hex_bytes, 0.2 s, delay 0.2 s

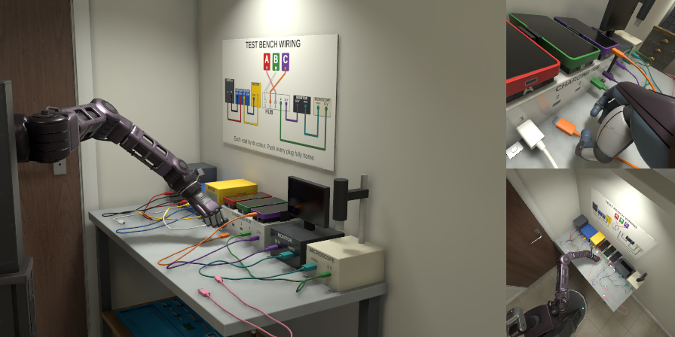R -101 485 1623, 23 94 26, 74 0 -68, 12, tips 14 22 90, 14 57 91, 6 37 62, -9 34 55, -18 32 50. Base. Camera 523, 0 19 98, 100 0 0

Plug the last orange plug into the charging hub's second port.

7EF8038C08017F77F4DA4800800800800800800800800800800800800800800800800800800
